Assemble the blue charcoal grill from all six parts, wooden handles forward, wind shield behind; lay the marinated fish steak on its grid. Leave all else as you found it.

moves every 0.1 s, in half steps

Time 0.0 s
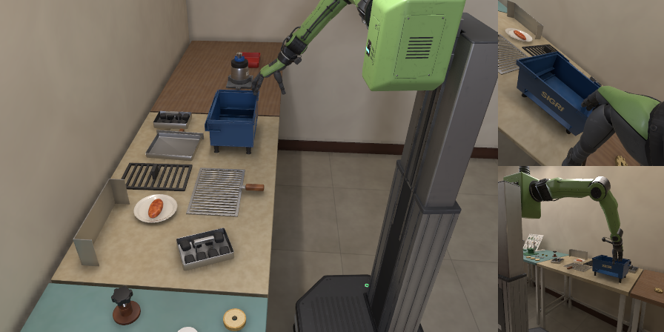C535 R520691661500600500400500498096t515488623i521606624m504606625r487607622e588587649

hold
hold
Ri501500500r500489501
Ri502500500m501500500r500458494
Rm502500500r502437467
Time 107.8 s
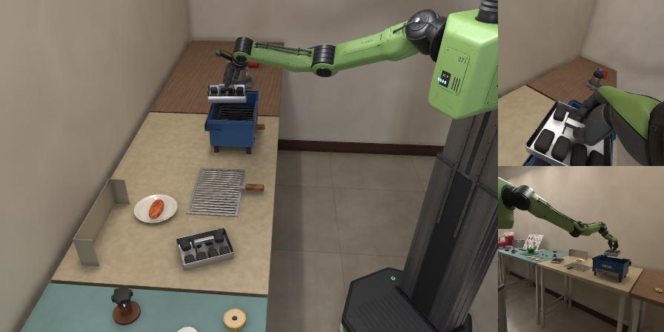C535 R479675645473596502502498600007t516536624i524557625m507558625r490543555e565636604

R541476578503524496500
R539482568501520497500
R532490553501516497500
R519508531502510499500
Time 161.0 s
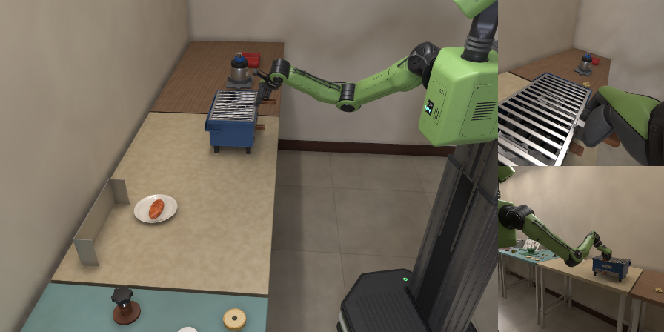C535 R508694641466594500503502600000t517537622i517553623m507545563r489543556e593677617

R501500497t498483502i498519502m500498506r500499505
Rt499486502i498522502m500499504r500499506
Ri499518501m500499506r500499506
Ri499513501m500500506r500499505
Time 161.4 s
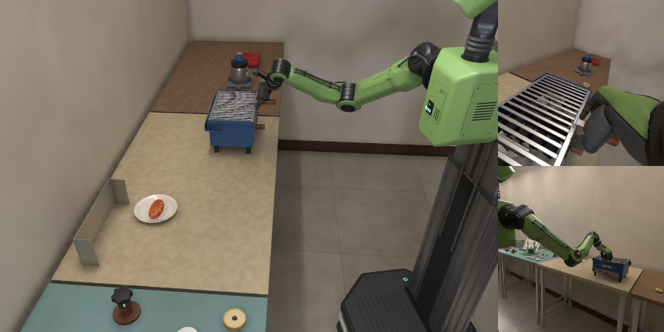C535 R508694640466594500503501600023t515521624i515575625m507544568r490541562e593677617

Rr500499504
Rm500500503
R500498500i500502500
R500486500i500501500
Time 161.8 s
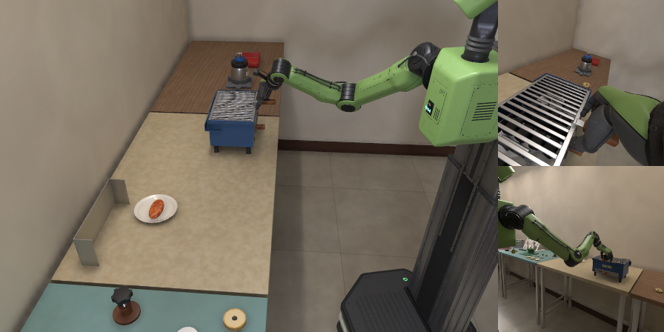C535 R508694640466594500503501600027t515520624i515581625m507543574r490540566e593677618

R501468502i500496500
R505450502502502499500i500494500
R512448512504500494500i500494500
R521458534508496485500
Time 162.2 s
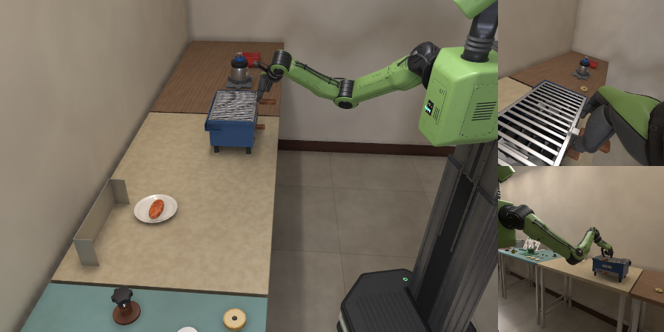C535 R509685642467595502504500600024t515520624i515575625m507543574r490540566e591674619

R528478555511494477500t500504500i500496500
R533498569512492470500i500496500
R536514571511492468500t500504500i500496500
R537522569509490467500t500504499i501495499
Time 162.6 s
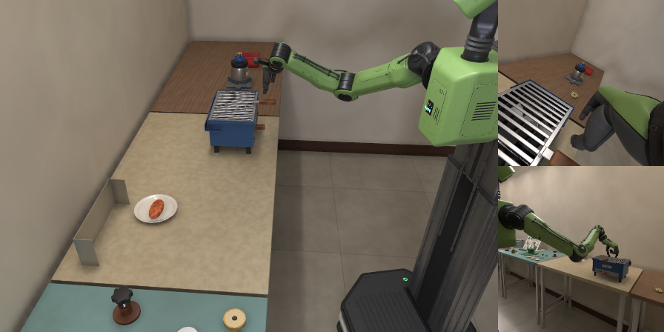C535 R516684655486599508497491600019t515524624i515571625m507543574r490540566e592669624

R540526565509490467500t501517496i502483496m500500498r500500498
R542526564509490467500t500505499i500495499m499500500r501500500
R543528566507488468500t501513497i502488497m500500498r500500498
R543526566504488467500t499491502i499509502m500500501r500500501
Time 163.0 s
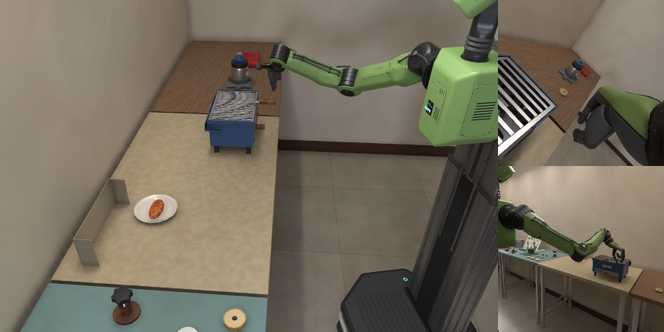C535 R526689669509599513487488598002t516535622i516559623m506543573r490540565e595666629

R545528563504488467500
R544526561504486467500
R547526562502486468500t500496501i499503501
R549524561502486468500
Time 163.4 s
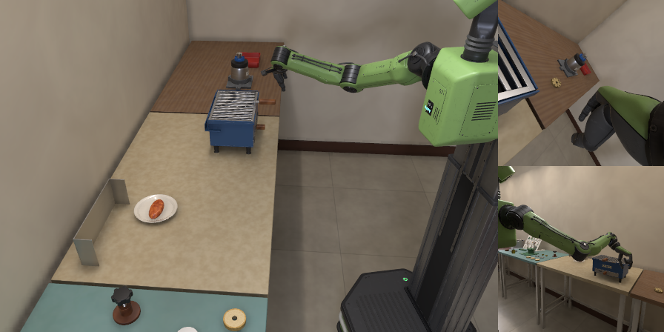C535 R536695683532593517475491596015t515526624i515568625m506543574r490540566e598664632

R546524554501488471500
R536518543500490478500
R522510527499494485500
R510504511
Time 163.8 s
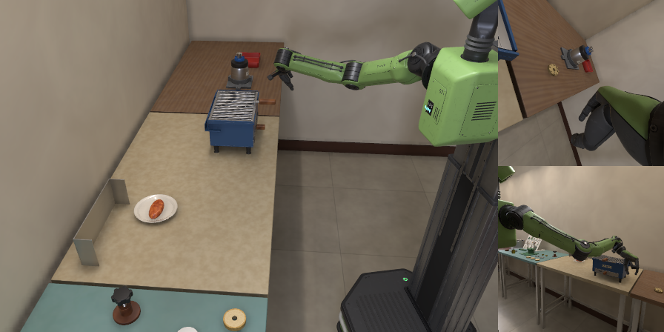C535 R544699693546587520466496594016t515525624i515569625m506543574r490540566e600663634

hold
hold
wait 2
R501500502
hold
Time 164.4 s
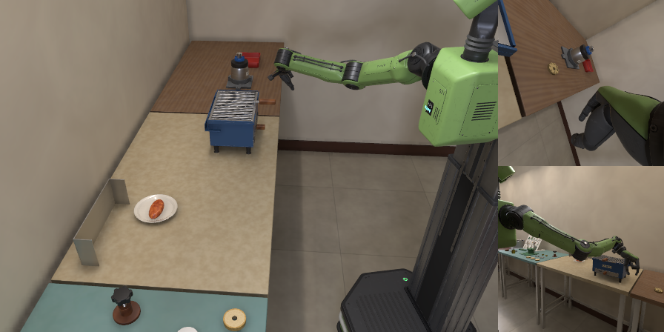C535 R544699693546586520466496594016t515525624i515569625m506543574r490540566e600663634

hold
hold
R500494500
R500482500e500482500
R499464498e500466500
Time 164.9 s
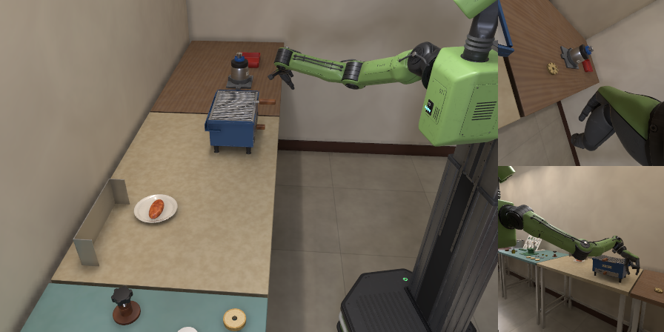C535 R544697693546586520466496594016t515525624i515569625m506543574r490540566e600661635

R499454498e500456500
R499454498e500458500
R500464500e502462499
R500482500e502476499
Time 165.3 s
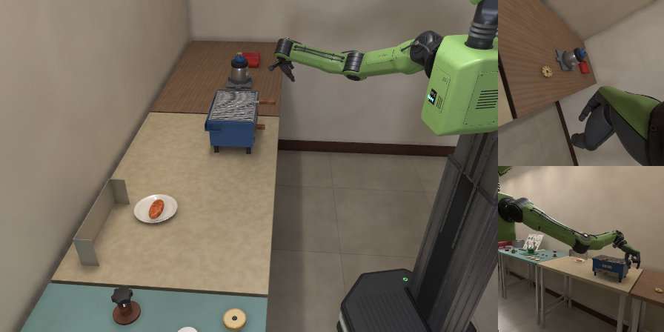C535 R544688693546586521466496594016t515525624i515569625m506543574r490540566e600653635

R500496500
hold
hold
hold
hold
